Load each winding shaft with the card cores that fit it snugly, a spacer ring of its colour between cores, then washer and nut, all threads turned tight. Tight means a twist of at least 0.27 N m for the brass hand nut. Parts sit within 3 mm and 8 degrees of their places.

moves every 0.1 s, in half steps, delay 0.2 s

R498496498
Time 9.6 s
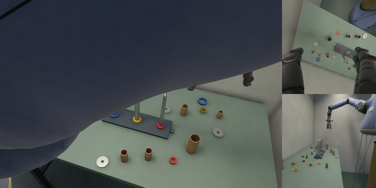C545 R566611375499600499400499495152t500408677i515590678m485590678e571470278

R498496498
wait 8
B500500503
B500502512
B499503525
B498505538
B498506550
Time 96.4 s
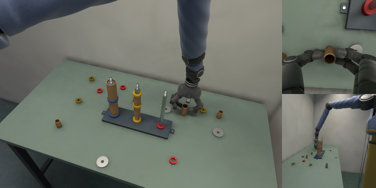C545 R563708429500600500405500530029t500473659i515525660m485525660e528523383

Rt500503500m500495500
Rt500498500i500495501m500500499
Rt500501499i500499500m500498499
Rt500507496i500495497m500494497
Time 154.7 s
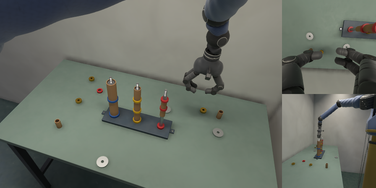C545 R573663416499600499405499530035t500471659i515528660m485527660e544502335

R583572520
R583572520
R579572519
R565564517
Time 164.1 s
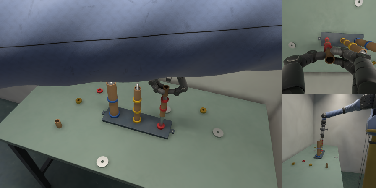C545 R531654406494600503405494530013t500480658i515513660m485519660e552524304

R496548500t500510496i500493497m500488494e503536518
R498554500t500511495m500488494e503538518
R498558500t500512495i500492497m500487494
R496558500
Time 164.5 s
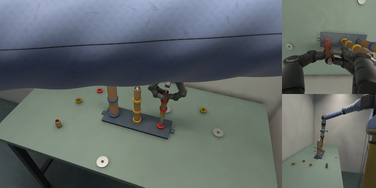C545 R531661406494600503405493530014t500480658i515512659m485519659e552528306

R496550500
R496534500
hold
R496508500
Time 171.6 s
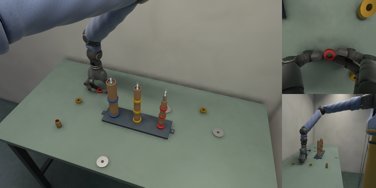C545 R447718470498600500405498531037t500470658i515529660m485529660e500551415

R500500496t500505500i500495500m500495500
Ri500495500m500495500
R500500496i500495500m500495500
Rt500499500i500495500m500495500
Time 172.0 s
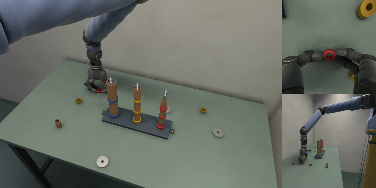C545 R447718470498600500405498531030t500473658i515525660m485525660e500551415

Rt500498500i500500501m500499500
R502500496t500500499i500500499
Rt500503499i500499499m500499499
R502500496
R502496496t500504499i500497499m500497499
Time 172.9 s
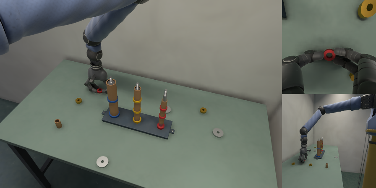C545 R447717470498600500405498531026t500474657i515522659m485522659e501550414

R546404464
R556410456498500500500
R562416451e567480423
R564420449e565484419
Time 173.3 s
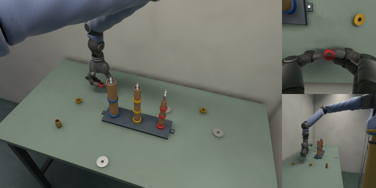C545 R453700466498600501405498531026t500474658i515522660m485522660e514544403

R566422447e562486415
R568422447e554484416
R568424447e552484414
R568424447e548480414
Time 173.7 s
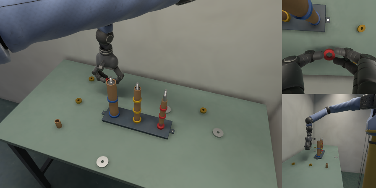C545 R466683456498600501405498531026t500474658i515522660m485522660e529539385

R568424447e544480412
R566422447e540480412
R568424445498500498500e532482419
R568422447e530474417
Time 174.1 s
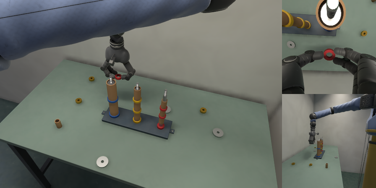C545 R480668446498600501405498531026t500474658i515522660m485522660e540535365

R570432443e524476419
R574440443e522478415
R579450438e520478411
R583464434e516478413
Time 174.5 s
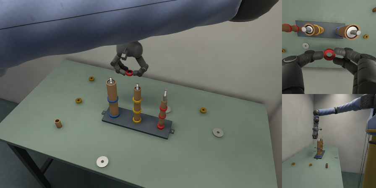C545 R494653435498600500405498530026t500474658i515522660m485522660e547530345

R585478432e512480415
R585492432e508482420
R587504434e507490424
R581510436e503490434
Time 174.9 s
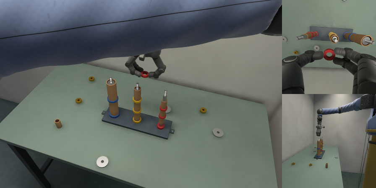C545 R511645421498600500405498530026t500474658i515522660m485522660e551525325

R564510449500500498500e498474460
R544506464e495458480
R521500483e496468498
R506500494e498490506
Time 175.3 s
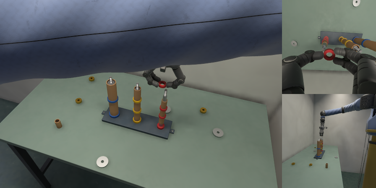C545 R528647409498600500405498531026t500474658i515522660m485522660e551521309

hold
hold
hold
hold
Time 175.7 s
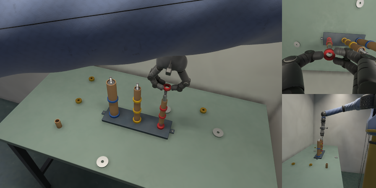C545 R532648406499600500405499531026t500474658i515522660m485522660e551517308

R494496500
R494496502
R494498502
hold
Rt500504498i500497499m500497499
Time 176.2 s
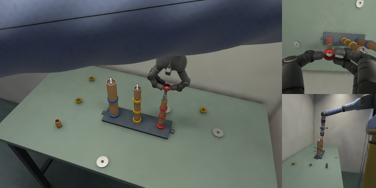C545 R531648407499600500405499531026t500474658i515522660m485522660e551517308

hold
R496500500500500498500
R496510500500500496500
R494518500498500494500
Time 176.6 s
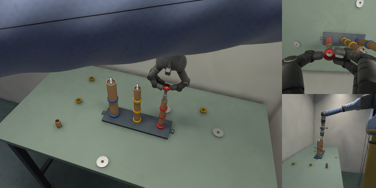C545 R531648407499600500405499531025t500475658i515522660m485522660e551517308

R494520500
R496522502
R498524500
R498524500
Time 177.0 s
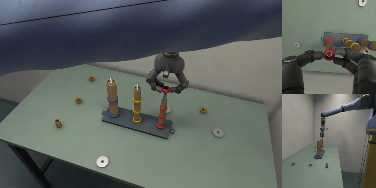C545 R531652407502600499405502531025t500475658i515522660m485522660e551517311

R496524500
R496526500e503524514
R496526500
R498528498
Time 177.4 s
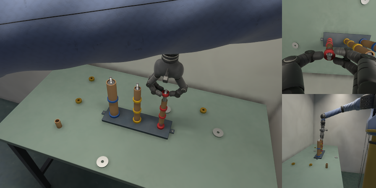C545 R531658407502600499405502531025t500475658i515522660m485522660e551519313

R498532498
R496528500
hold
hold
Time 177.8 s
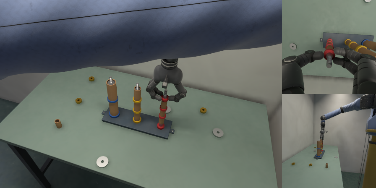C545 R531665407502600499405502531025t500475658i515522660m485522660e551523315

hold
hold
R498498500
Ri500497499
Rt500501500i500499500m500499500
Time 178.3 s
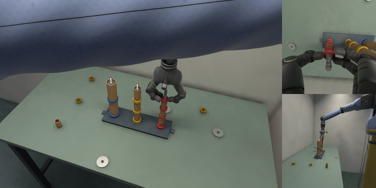C545 R531666407502600499405502531025t500475658i515522660m485522660e551523316

R496496500t500499500i500501500m500501500
Rt500498500i500502500m500502500
R498496500t500497500i500504500m500504500
R498496500
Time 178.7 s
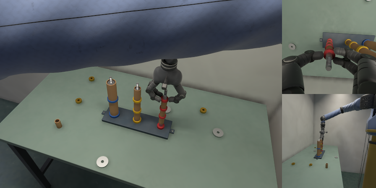C545 R531666407502600499405502531027t500473658i515523660m485523660e551523316

R498492498i500503500m500503500
R496474498
R496450500e500488490
R492422504e499478484
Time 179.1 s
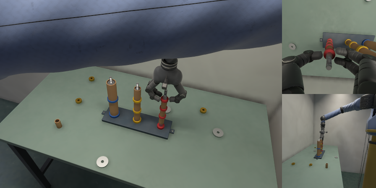C545 R531665407502600499405502531033t500471658i515526660m485526660e551523315

R482404507e497470486
R451416516500500500500t500501500
R415446530
R394472539e497508568
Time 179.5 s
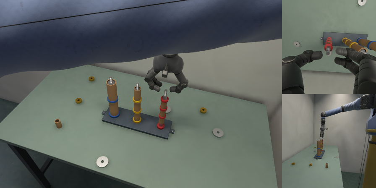C545 R529649407502600500405502531034t500471658i515527660m485527660e551518311

R388484537e495518576
R385490531e495522574
R385492525500500502500
R383494519
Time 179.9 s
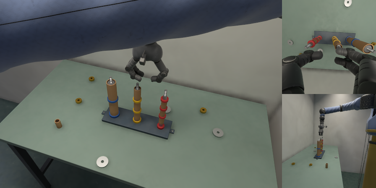C545 R508643415502600499405502531033t500472658i515527660m485527660e550517321

R383496515e486520583
R382504513e482526589
R384512511e480528589
R386524505e474530593
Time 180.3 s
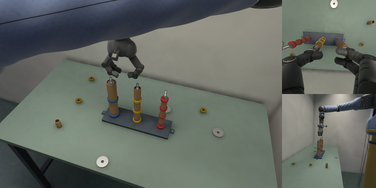C545 R484643418502600500405502531033t500472658i515527660m485527660e548520337

R390536499500500502500
R394548495
R402558492
R405564490
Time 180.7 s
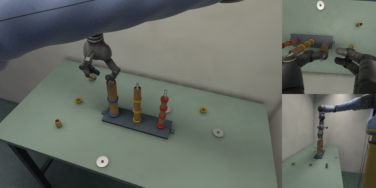C545 R461649420501600500405501531033t500472658i515527660m485527660e543526356

R409568486500500502500
R411570484
R413570482
R413568478
